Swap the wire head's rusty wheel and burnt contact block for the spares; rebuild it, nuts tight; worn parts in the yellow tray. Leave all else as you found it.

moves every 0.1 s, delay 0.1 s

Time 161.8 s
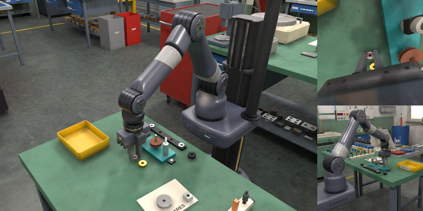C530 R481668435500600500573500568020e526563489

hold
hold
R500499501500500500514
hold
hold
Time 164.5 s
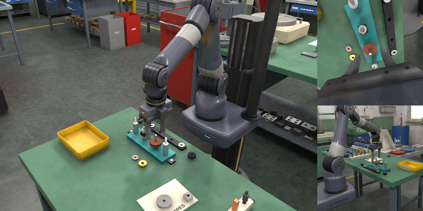C530 R499652446500600500573500568058e542550505

R500518501
R500514500
R500509500
R500505501
R500502501
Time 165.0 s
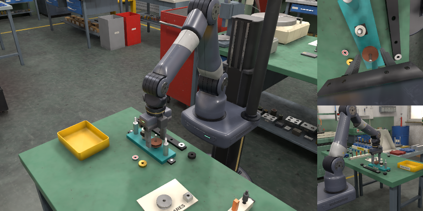C530 R499660446500600500573500568058e540552502

hold
hold
R500499501500500500460
R500499501500500500460
R500499500500500500460
R500500500500500500460
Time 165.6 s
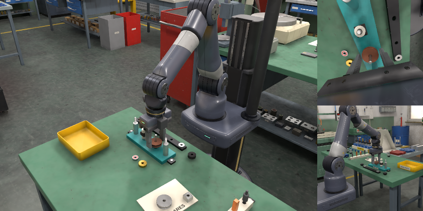C530 R499660446500600500573500568046e540552502

R500500500499500500490
R500500500499500500490
R500500500500500500490
hold
hold
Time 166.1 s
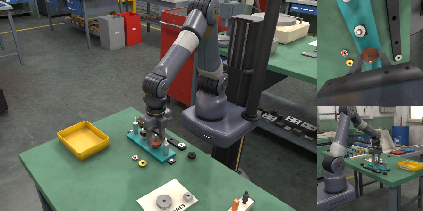C530 R499660446500600500573500568045e540552502

hold
hold
R500493500
R500486501
R500480501
R500477501
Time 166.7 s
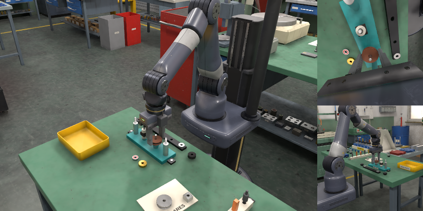C530 R499655446500600500573500568045e542551504

R499478501
R496481501
R485486502
R472491503
R460496504
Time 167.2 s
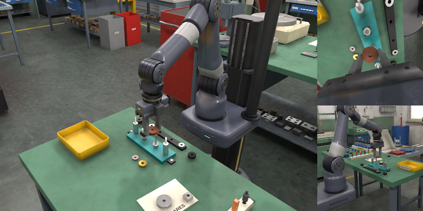C530 R494647447500600500573500568045e543550506

R450498504
R446500505
R447501505
R447501505
R446502505
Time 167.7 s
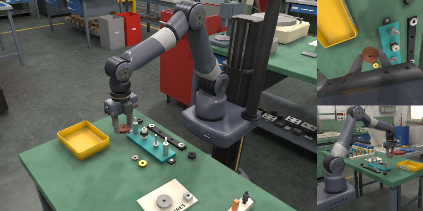C530 R463647449500600500573500568045e524559500

R448504504
R449506504
R453509504
R458513504
R474513502
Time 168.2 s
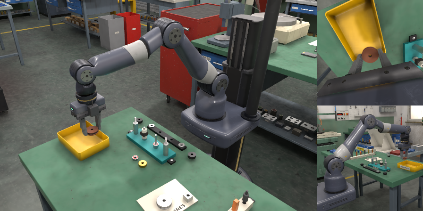C530 R437652450500600500573499568045e506574495

R487512502
R496506501
hold
hold
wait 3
R501498500
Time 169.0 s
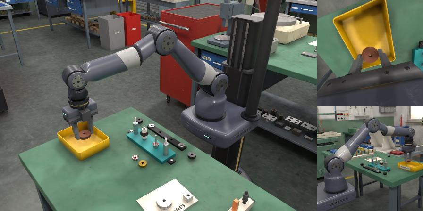C530 R433655450500600500574500568045e503577494

hold
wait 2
R501504501
R501509501
R501515500
R500518500
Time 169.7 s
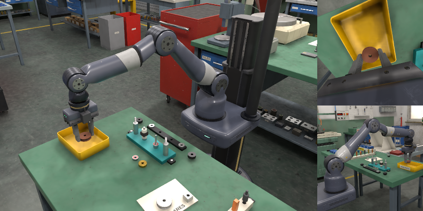C530 R433659450500600500574500568045e502578494

R500520501
R500517501
R501511501
R501505500
R501501500
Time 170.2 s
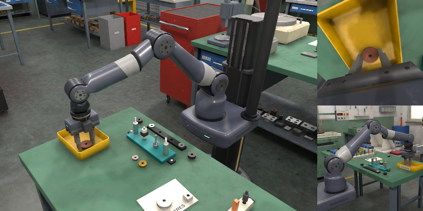C530 R433667450500600500574500568045e501580493

hold
R500499501
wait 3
R501500501500500500513
hold
hold
